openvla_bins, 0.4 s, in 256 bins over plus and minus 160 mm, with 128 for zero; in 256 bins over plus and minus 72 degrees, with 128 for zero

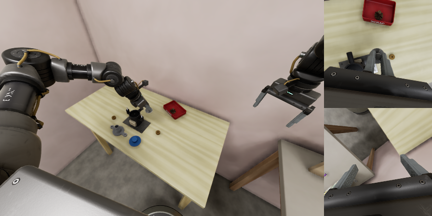R 422 20 468, 0 71 71, -54 -60 60, 110. L -81 -5 721, 41 44 80, 52 60 -60, 15. Base. Camera 675, 0 -71 -71

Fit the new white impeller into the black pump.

128 128 128 128 128 128 255 67 135 148 128 128 129 16 128 128 128
